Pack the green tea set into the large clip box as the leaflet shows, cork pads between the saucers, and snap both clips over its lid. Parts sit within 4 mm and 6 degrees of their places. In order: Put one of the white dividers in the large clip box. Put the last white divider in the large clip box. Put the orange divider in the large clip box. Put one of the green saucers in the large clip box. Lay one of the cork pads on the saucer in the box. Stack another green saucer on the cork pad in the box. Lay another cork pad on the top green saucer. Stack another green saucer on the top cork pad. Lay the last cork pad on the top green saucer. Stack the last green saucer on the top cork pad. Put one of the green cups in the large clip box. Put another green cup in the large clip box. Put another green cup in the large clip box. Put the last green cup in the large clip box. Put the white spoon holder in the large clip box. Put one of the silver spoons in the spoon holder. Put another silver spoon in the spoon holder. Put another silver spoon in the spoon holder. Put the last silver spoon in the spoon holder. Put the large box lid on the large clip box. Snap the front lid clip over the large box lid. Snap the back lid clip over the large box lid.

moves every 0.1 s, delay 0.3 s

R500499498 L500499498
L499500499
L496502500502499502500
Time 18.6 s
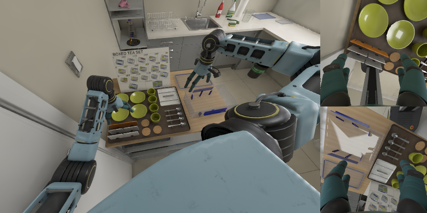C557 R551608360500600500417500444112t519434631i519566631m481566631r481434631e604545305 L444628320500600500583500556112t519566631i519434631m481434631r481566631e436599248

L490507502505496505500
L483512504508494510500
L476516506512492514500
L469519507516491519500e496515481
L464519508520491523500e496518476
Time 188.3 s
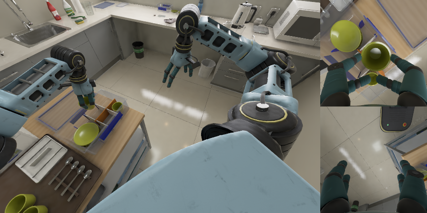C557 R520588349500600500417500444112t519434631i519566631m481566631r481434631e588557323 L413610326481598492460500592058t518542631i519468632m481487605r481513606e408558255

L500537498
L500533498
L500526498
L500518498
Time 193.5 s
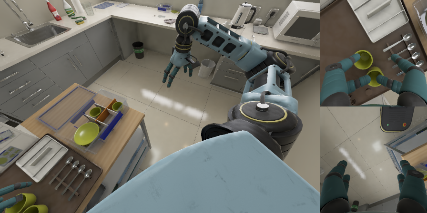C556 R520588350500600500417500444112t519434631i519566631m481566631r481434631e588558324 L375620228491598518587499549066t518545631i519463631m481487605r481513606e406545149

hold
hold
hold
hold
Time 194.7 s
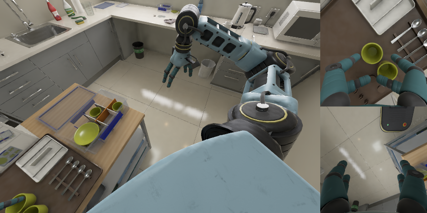C556 R520588350500600500417500444112t519434631i519566631m481566631r481434631e588558324 L374621223491598519591500542066t518545631i519463631m481487605r481513606e410543147

hold
hold
hold
hold
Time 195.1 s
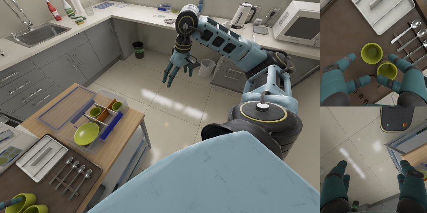C556 R520588350500600500417500444112t519434631i519566631m481566631r481434631e588558324 L374621223491598519591500542071t518539631i519452631m481487605r481513606e410543147

hold
hold
L501507499
L501514499
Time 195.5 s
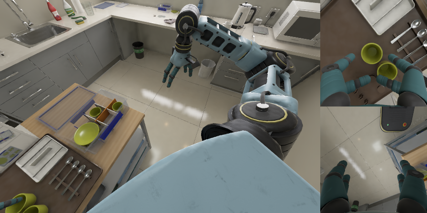C556 R520588350500600500417500444112t519434631i519566631m481566631r481434631e588558324 L374621223491598519591500542071t518539631i519451631m481487605r481513606e410543147

L501522498
L501526498
L501524499
L501519499
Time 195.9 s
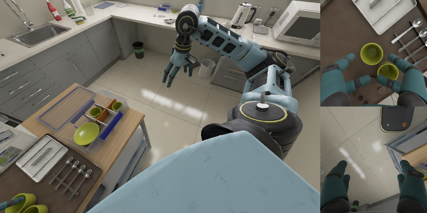C556 R520588350500600500417500444112t519434631i519566631m481566631r481434631e588558324 L374625223491598519591500542071t518539631i519451631m481487605r481513606e408543148

L501511499
hold
hold
hold
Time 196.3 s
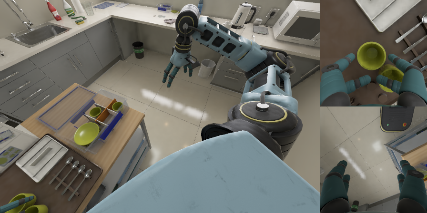C556 R520588350500600500417500444112t519434631i519566631m481566631r481434631e588558324 L374632223492598519591500542071t518539631i519451631m481487605r481513606e406544149

Lt500492500i500507500
hold
hold
hold
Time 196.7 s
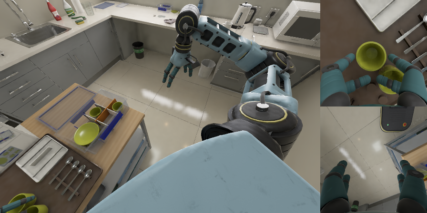C556 R520588350500600500417500444112t519434631i519566631m481566631r481434631e588558324 L374632223491598519591500542068t518537631i519453631m481487605r481513606e406544150

Lt500497500i500505499
Lt501496500i500507499
Lt501495499i500508499
Li500509499
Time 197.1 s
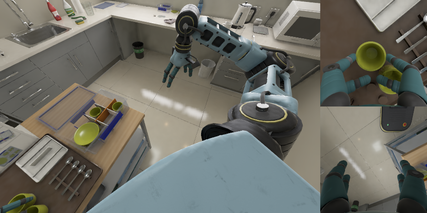C556 R520588350500600500417500444112t519434631i519566631m481566631r481434631e588558324 L374632223491598519591500542060t518532631i519457631m481487605r481513606e406544150

Lt500494499i500510499
Lt499494499i500511500
hold
hold
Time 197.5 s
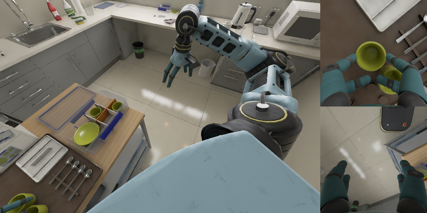C556 R520588350500600500417500444112t519434631i519566631m481566631r481434631e588558324 L374633223491598519591500542058t519532631i519458630m481487605r481513606e406544150

L501494500
L501487500
L501476499e509501493
L501465500
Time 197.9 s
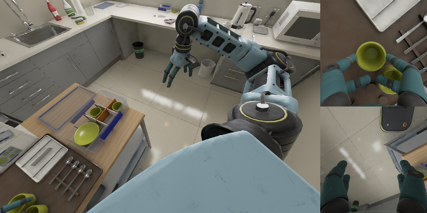C556 R520588350500600500417500444112t519434631i519566631m481566631r481434631e588558324 L374632223491598519591500542058t518532631i519458631m481487605r481513606e406544150

L502453504
L505447511
L513454530500501500500
L521466549500502500500
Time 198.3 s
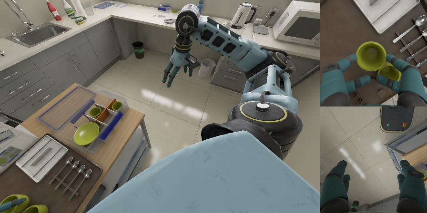C556 R520588350500600500417500444112t519434631i519566631m481566631r481434631e588558324 L374622223491598519591500542058t518532631i519458631m481487605r481513606e410544147

L526478565500503500500
L529484571500503500500
L530488574501503500500
L531489574501503500500
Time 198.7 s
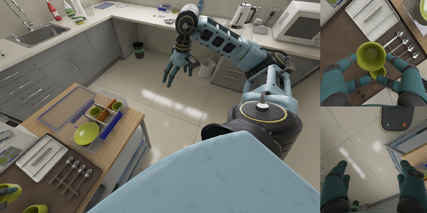C556 R520588350500600500417500444112t519434631i519566631m481566631r481434631e588558324 L379609237491598518591500541058t518532631i519458631m481487605r481513606e402546153

L532491574501503500500e464521578
L532494574501503500500e473518582
L531496574501503500500e482513583
L531499574501503500500
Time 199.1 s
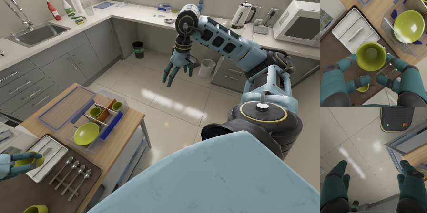C557 R520588350500600500417500444112t519434631i519566631m481566631r481434631e588558323 L389605262492598518593500538058t518532631i519458631m481487605r481513606e386553176

L531500574
L531500573501503501500
L531500574502503501500
L531500573502503501500
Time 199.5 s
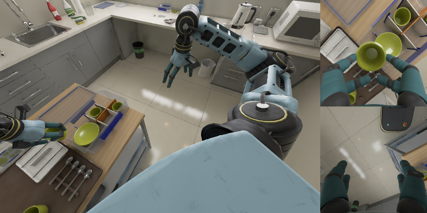C557 R520588349500600500417500444112t519434631i519566631m481566631r481434631e588557323 L399605287493598518594500535058t518532631i519458631m481487605r481513606e381558204

L531501573502503500500
L530501572502503500500
L528501568502503501500
L524501561502503501500
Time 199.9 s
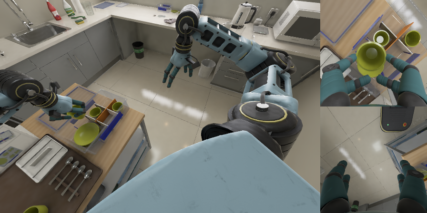C557 R521588349500600500417500444112t519434631i519566631m481566631r481434631e588557323 L409605313494598518595500532058t518532631i519458631m481487605r481513606e388559230

L519500548
L513500534
L506500519
hold
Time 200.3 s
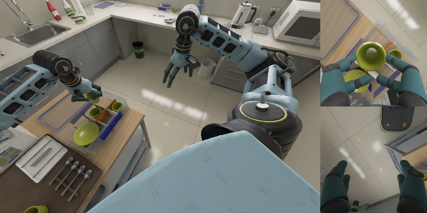C557 R521589349500600500417500444112t519434631i519566631m481566631r481434631e588557322 L417606334494598518596500529058t518532631i519458631m481487605r481513606e402558250

L498499501
hold
hold
hold
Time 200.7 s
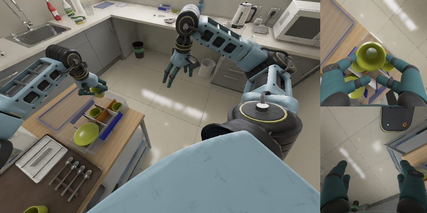C557 R520588349500600500417500444112t519434631i519566631m481566631r481434631e588557323 L419606340494598519596500529058t518532631i519458631m481487605r481513606e406557254

hold
hold
L499499498
hold
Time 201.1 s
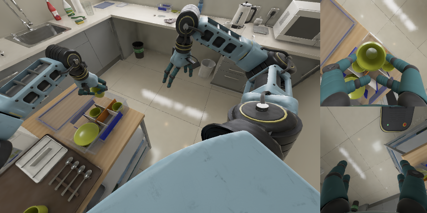C557 R520588349500600500417500444112t519434631i519566631m481566631r481434631e588557323 L419606340494598520596500529058t518532631i519458631m481487605r481513606e406557254

L499499498
hold
hold
L499507498
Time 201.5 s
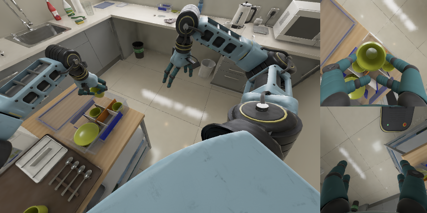C557 R520588349500600500417500444112t519434631i519566631m481566631r481434631e588557323 L419606340494598520596500528058t518532631i519458631m481487605r481513606e406557254

L499515498
L500526498
L500533498
L500537498
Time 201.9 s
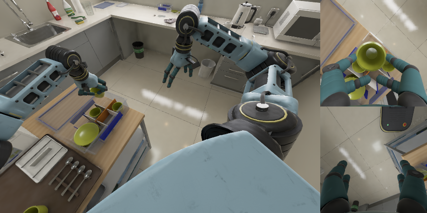C557 R520588349500600500417500444112t519434631i519566631m481566631r481434631e588557323 L418608340494598520596500528058t518532631i519458631m481487605r481513606e406558254

L500539498
L500536498
L500533498
L500526498
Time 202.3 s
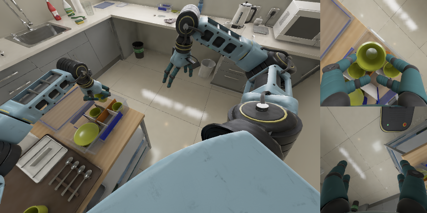C557 R520588349500600500417500444112t519434631i519566631m481566631r481434631e588557323 L418620340494598520596500529058t518532631i519458631m481487605r481513606e407564253

L500519498
L499514498
L499510498
L500506498
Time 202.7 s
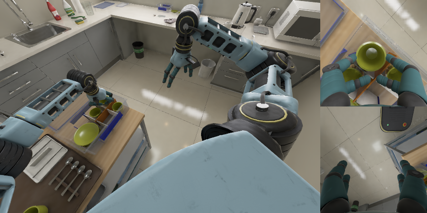C557 R520588349500600500417500444112t519434631i519566631m481566631r481434631e588557323 L418630340494598520596500528058t518532631i519458631m481487605r481513606e408568253

hold
Lt500499500i500501500
Lt501499500i500502501
Lt501498500i500503501
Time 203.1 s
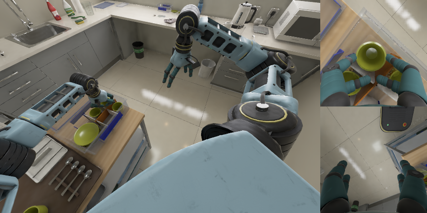C557 R520588349500600500417500444112t519434631i519566631m481566631r481434631e588557323 L418633340494598520596500528058t518532631i519458631m481487605r481513606e408569253

Lt501497500i500505501
Lt500503500i500501500
Lt499506500i500499500
Lt499508500i500497499
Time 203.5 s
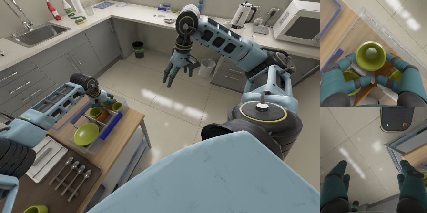C557 R520588349500600500417500444112t519434631i519566631m481566631r481434631e588557323 L418633340494598520596500529059t519532631i519457632m481487605r481513606e408569254

Lt499504500
Lt500499500i500499500
Lt500494500
hold
